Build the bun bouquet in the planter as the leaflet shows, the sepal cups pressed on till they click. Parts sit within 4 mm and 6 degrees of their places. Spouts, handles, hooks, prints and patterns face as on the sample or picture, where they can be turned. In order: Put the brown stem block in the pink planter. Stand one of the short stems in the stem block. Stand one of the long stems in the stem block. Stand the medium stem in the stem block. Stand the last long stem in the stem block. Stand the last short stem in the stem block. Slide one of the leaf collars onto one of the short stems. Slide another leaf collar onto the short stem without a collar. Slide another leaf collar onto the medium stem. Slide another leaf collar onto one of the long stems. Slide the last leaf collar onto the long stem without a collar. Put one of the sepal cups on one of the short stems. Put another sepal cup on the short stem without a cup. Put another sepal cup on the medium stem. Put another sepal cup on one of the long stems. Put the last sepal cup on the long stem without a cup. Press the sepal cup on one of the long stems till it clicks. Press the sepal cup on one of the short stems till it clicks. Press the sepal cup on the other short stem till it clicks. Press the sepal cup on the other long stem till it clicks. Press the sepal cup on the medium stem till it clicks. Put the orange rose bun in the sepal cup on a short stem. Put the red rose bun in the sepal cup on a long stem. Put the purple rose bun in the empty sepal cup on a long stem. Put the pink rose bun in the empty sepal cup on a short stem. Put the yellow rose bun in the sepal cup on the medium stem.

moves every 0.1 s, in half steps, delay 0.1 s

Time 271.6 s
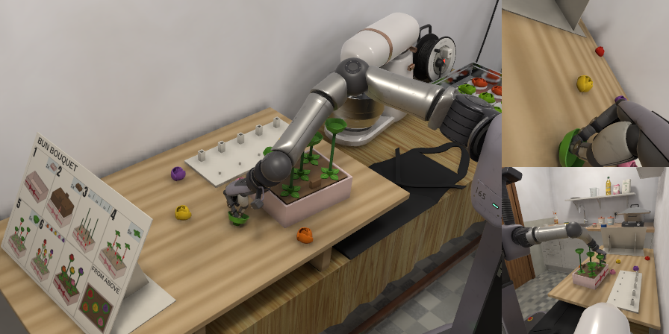C537 R497754541500600501412500548000t512532604i515541605m506537557r492535551e565677579

R502482500i500500499
R506476504t501503499m500500501r500500501
R508474508
R506478508t500503499m500500502
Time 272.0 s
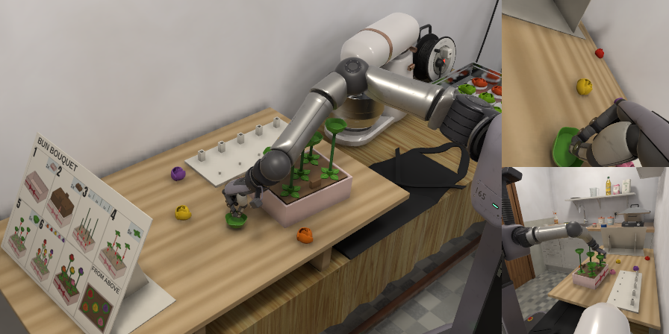C537 R496752541500600501412500548000t512532605i515540605m506536558r492535552e565676580

R504484504
hold
hold
hold
